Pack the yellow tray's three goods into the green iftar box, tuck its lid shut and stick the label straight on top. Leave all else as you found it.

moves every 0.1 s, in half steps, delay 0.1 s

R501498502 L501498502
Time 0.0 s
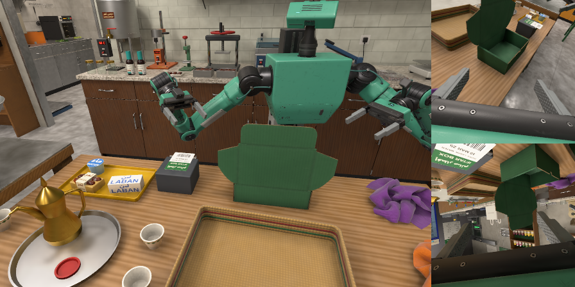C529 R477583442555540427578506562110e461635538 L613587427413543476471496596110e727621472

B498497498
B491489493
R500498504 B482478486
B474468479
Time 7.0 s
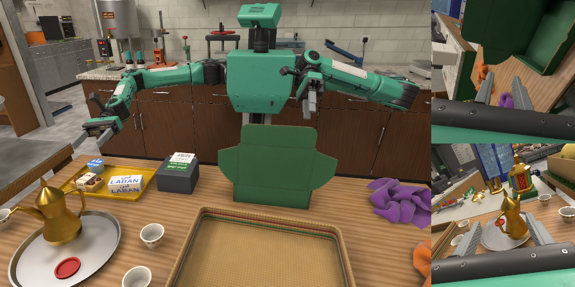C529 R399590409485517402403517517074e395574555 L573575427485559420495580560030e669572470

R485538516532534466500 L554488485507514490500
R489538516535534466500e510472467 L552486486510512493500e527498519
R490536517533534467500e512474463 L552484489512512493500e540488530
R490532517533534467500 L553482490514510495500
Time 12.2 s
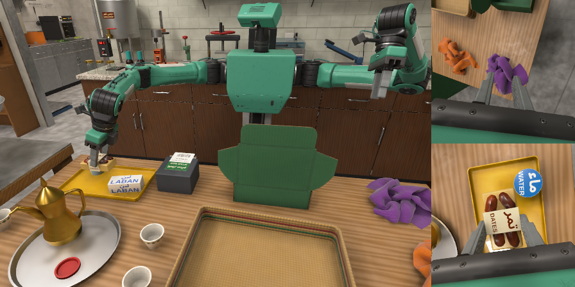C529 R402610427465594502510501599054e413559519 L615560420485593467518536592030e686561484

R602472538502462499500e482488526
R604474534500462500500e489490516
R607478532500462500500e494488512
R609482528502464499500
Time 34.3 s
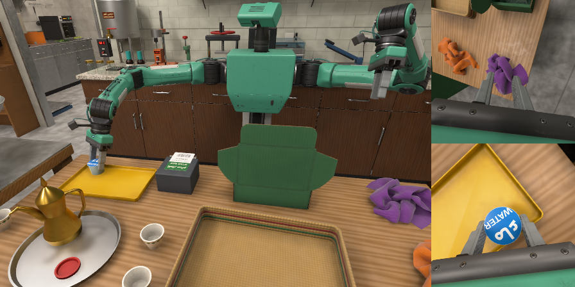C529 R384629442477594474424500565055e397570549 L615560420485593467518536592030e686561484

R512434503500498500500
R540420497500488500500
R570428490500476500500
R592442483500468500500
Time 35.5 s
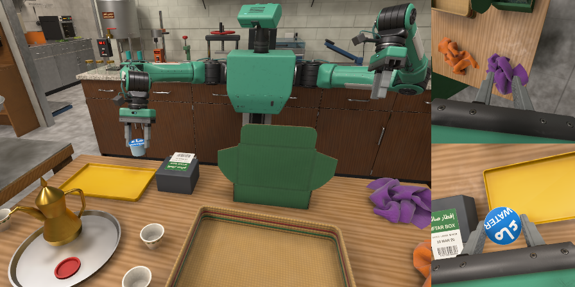C529 R432604433494594466401500516055e402562538 L615560419485593467518536592030e685561484

R613488480499464498500e529492445
R611490481499466498500e534494442
R612492483500466500500e537492442
R612492483498464501500
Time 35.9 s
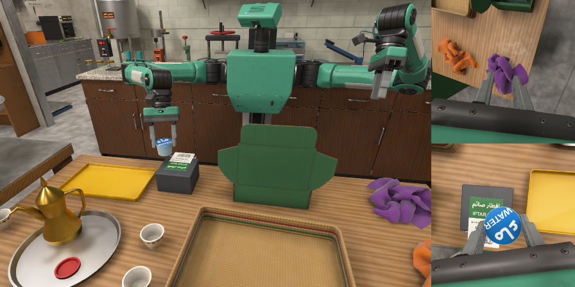C529 R459602428504594466401500488055e409559524 L615560420485593467518536592030e685561484

R612494483500464500500
R611496484500466500500
R611496484500466500500e553500437
R612496483499466498500e555496441
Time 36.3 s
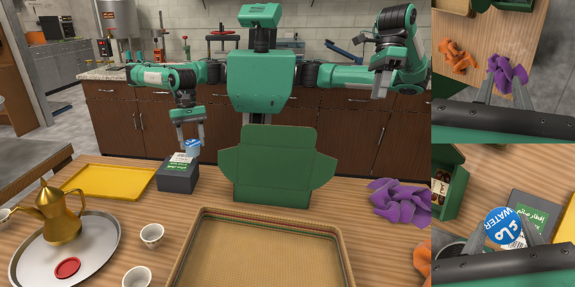C529 R483601423513594469407500462055e419558511 L615560419485593467518536592030e685561484

R611498484499466498500e559496443
R611498484498466501500
R611498484498466501500
R611498484499464498500
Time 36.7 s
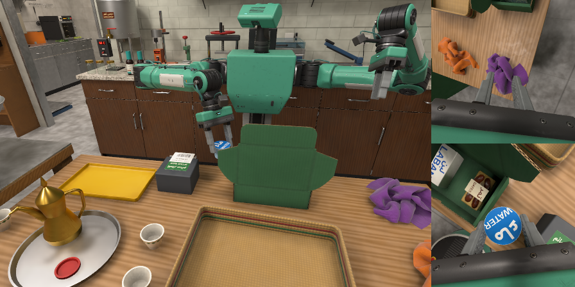C529 R507601419520594473420499440055e433558499 L615560419485593467518536592030e685561484

R609500485499464498500e577506447
R609504485499466498500e581502451
R606508485500468500500
R589518488500474500500
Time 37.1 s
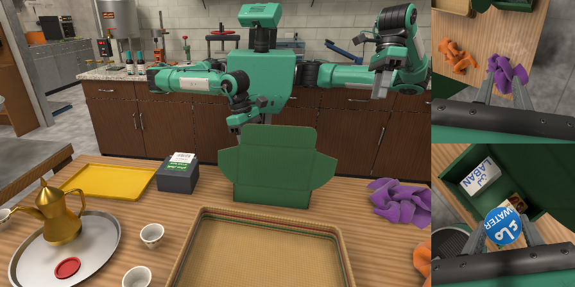C529 R528602415526594478436500423055e445558490 L615560419485593467518536592030e686561484

R566522491497480500500
R533516497497488500500
R508504501
hold
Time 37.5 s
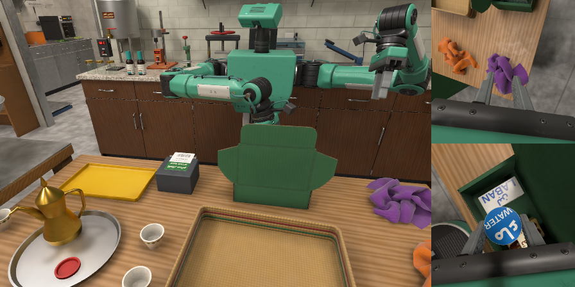C529 R543606413529594482449499414055e457562485 L615560419485593467518536592030e685561484

hold
hold
hold
R497498502
hold
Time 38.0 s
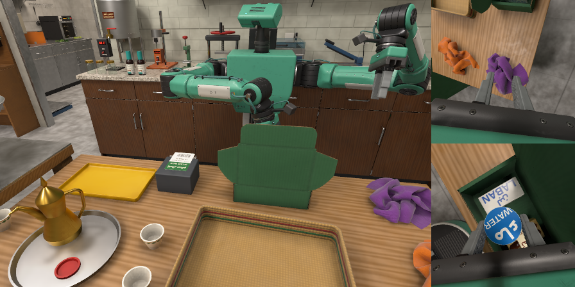C529 R543606413529594482449499414055e457562485 L615560419485593467518536592030e685561484

R497498502
R497498502
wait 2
R498528504
R497560502
R498574501e500540497
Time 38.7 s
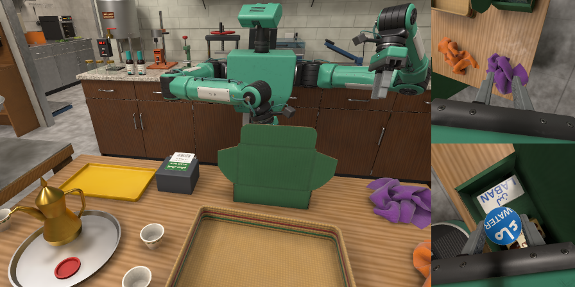C529 R542611413529594482449499414055e457563485 L615560420485593467518536592030e685561484

R498566501500502500500e502532499
R500554503e502526499
R498542504
R498524501
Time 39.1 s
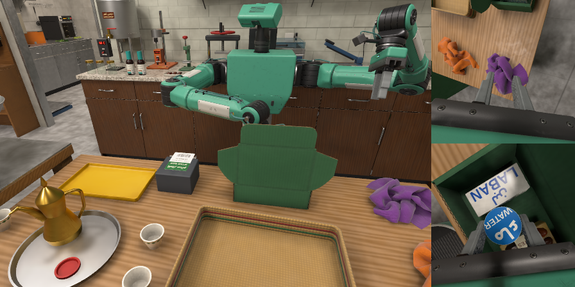C529 R542624413529594482448500414055e457570484 L615560419485593467518536592030e686561484

R497516502499500498510
R498508501499500498506
hold
R500500503
